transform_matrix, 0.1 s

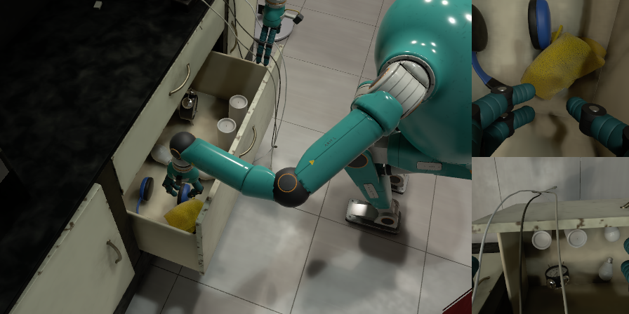R 506 14 446, 0 0 -100, 0 100 0, 126, tips 0 -75 146, 12 74 147, -12 74 147. L 615 443 188, 6 1 -100, -99 -8 -7, 28, tips 0 23 145, 12 -22 146, -12 -21 146. Camera 263 1062 1363, 17 -55 -81, -94 -35 4
right matrix: -1.000 0.000 0.000 0.506 0.000 1.000 0.000 0.014 0.000 0.000 -1.000 0.446; gripper: 0.126; thumb: 0.000 -0.075 0.146; index: 0.012 0.074 0.147; middle: -0.012 0.074 0.147
left matrix: 0.080 -0.995 0.065 0.615 -0.997 -0.079 0.015 0.443 -0.010 -0.066 -0.998 0.188; gripper: 0.028; thumb: 0.000 0.023 0.145; index: 0.012 -0.022 0.146; middle: -0.012 -0.021 0.146

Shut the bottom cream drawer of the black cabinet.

left matrix: 0.079 -0.995 0.063 0.612 -0.997 -0.079 0.013 0.443 -0.008 -0.064 -0.998 0.226; gripper: 0.027; index: 0.012 -0.021 0.147; middle: -0.012 -0.022 0.147
